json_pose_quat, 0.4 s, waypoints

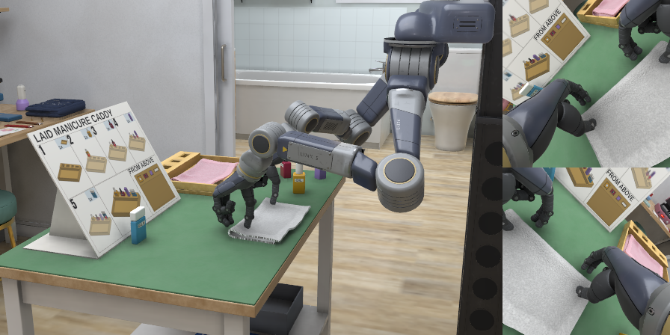R 443 163 28, -9 2 -100, 98 15 -8, 36, tips 15 22 125, 24 72 125, 6 72 125, -10 40 66, -21 39 60. L 451 331 27, -8 -2 -100, -97 25 8, 37, tips 14 -21 124, 23 -73 126, 6 -73 125, -10 -40 66, -21 -39 60. Base. Camera -38 1672 556, 31 -91 -27, -95 -32 -1
{"right": {"position": [0.443, 0.163, 0.028], "rotation": [0.041, -0.650, -0.758, 0.019], "gripper": 0.036, "thumb": [0.015, 0.022, 0.125], "index": [0.024, 0.072, 0.125], "middle": [0.006, 0.072, 0.125], "ring": [-0.010, 0.040, 0.066], "little": [-0.021, 0.039, 0.060]}, "left": {"position": [0.451, 0.331, 0.027], "rotation": [0.040, 0.613, -0.789, -0.017], "gripper": 0.037, "thumb": [0.014, -0.021, 0.124], "index": [0.023, -0.073, 0.126], "middle": [0.006, -0.073, 0.125], "ring": [-0.010, -0.040, 0.066], "little": [-0.021, -0.039, 0.060]}, "base": [0.000, 0.000, 0.000]}

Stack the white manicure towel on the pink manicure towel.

{"right": {"position": [0.443, 0.163, 0.015], "rotation": [0.041, -0.651, -0.758, 0.018], "gripper": 0.035, "thumb": [0.015, 0.021, 0.125]}, "left": {"position": [0.451, 0.331, 0.014], "rotation": [0.040, 0.616, -0.786, -0.017], "thumb": [0.015, -0.021, 0.124]}}
